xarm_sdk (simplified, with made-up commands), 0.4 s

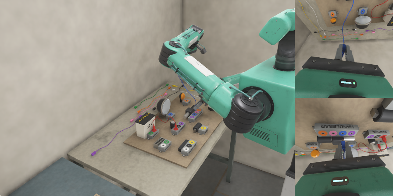R 572 -144 942, 54 32 -78, -50 86 0, 11. L 685 -147 1218, 44 -2 -90, 6 100 1, 11. Base. Camera -281 981 1740, 68 -58 -46, -67 -74 -6
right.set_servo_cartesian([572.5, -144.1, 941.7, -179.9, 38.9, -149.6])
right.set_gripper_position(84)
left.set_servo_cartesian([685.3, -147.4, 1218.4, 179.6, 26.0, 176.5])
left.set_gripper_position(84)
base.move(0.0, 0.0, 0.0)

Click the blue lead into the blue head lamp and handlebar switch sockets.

right.set_servo_cartesian([572.3, -144.0, 937.2, -180.0, 38.9, -149.7])
right.set_gripper_position(0)
left.set_servo_cartesian([685.6, -146.8, 1218.3, 179.6, 26.0, 176.6])
left.set_gripper_position(0)
